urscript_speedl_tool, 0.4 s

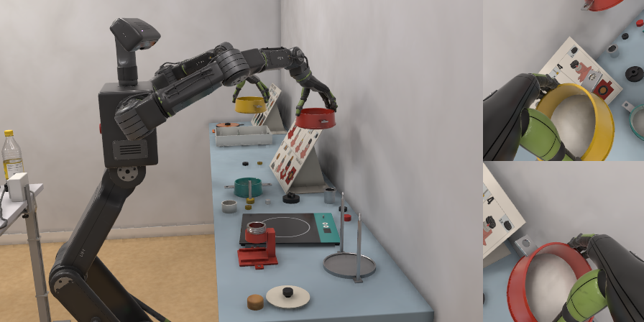R 251 315 1816, 2 100 -1, 86 -1 50, 96, tips 16 -25 117, 21 115 119, 4 116 121, -12 113 119, -28 106 101. L 27 307 2080, 0 100 2, -99 0 17, 96, tips 16 18 120, 21 -111 121, 5 -112 122, -12 -109 121, -28 -105 101. Base. Camera 664, -1 26 97, 100 3 0

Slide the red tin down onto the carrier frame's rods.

speedl(in_tool([-0.001, 0.000, 0.000, 0.00, 0.00, 0.00]), a=5) # right
rq_move(0) # right
set_thumb([0.000, 0.000, 0.000]) # right
set_index([0.000, 0.000, 0.000]) # right
set_middle([0.000, 0.000, 0.000]) # right
set_ring([0.000, 0.000, 0.000]) # right
set_little([0.000, 0.000, 0.000]) # right
speedl(in_tool([0.000, 0.000, 0.000, 0.00, 0.00, 0.00]), a=5) # left
rq_move(0) # left
set_thumb([0.000, 0.000, 0.000]) # left
set_index([0.000, 0.000, 0.000]) # left
set_middle([0.000, 0.000, 0.000]) # left
set_ring([0.000, 0.000, 0.000]) # left
set_little([0.000, 0.000, 0.000]) # left
set_base([-0.035, -0.317, -0.085])
